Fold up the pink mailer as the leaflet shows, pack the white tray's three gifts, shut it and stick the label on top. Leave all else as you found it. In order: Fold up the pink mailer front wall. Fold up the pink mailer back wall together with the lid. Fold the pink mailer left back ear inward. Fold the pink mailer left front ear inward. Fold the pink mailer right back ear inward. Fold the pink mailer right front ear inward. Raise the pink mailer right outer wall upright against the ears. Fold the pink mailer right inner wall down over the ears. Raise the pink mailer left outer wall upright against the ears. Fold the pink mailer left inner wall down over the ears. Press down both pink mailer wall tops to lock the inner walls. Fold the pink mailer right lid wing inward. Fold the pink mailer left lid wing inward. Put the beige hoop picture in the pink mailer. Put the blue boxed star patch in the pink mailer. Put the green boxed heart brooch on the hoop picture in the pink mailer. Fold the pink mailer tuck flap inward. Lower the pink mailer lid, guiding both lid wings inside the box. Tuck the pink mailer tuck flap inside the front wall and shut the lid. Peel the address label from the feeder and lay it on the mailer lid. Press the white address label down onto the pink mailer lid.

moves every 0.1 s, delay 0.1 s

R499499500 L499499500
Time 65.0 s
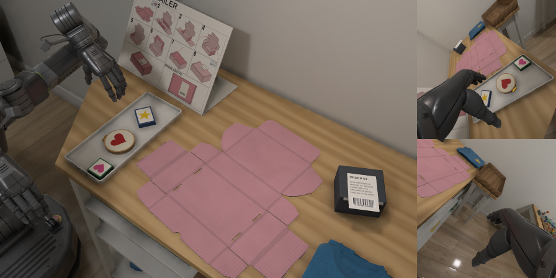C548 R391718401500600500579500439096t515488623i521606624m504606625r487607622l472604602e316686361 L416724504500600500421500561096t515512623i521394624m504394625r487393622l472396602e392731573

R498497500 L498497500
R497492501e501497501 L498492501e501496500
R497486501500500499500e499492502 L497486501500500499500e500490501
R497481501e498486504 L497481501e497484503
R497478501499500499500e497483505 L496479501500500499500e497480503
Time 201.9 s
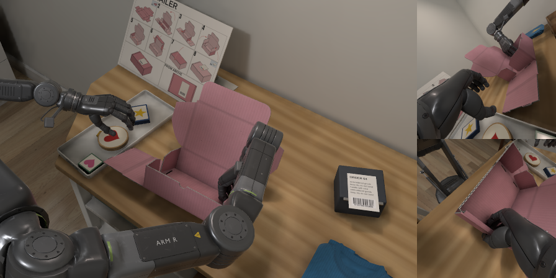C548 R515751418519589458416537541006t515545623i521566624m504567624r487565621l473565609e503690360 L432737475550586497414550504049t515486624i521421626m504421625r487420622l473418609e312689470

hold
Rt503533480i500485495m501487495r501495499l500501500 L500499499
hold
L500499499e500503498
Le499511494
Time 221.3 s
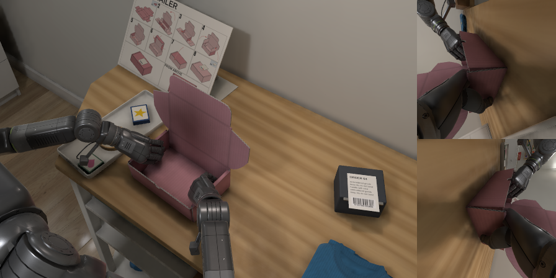C548 R500757430547570554423504563013t516540625i521569625m504567625r488564621l472566609e500706316 L454757469547569554427496568007t517464624i521442625m504443625r487444622l472443609e340726451

L497517501m500501499
hold
Rr500501500
hold
L497517500
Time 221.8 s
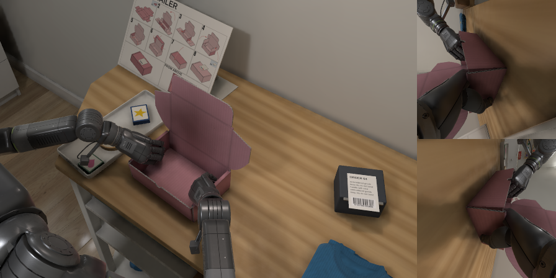C548 R500757431547571553423504563012t516540625i521569625m504567625r488565621l472566609e500706316 L454757469546570554427496568007t516464624i521442625m504443625r487445622l472443609e341726451

L497519500
L497520500
hold
hold
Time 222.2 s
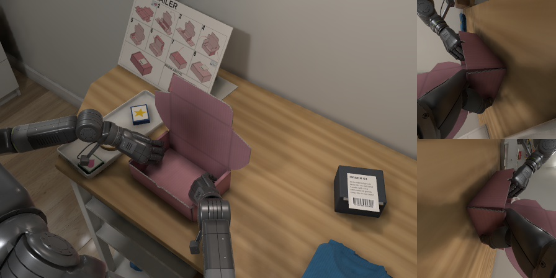C548 R500757430547571553423504564013t516540625i521569625m504567625r488565621l472566609e500706316 L455758469546571554427496568007t516464624i521442625m504443625r487445622l472443609e341727451

hold
R501515495504497495500t500516494i500496499m500497499l500499500
R501512495504496495500t502525488i499490497m500494498r500498500
R501509496t503531484i499487496m500493497
R501506496r500497499
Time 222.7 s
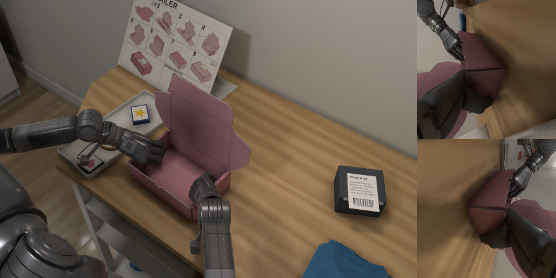C548 R500757430547571553422505563010t517542624i521568624m504566625r488564621l472566609e500706316 L455758469546571554427496568007t515465624i521442625m504443625r487445621l472443609e341727451

R500506496504497496500i500487497m500493498l500499500
hold
Rm500493498r500498500
hold
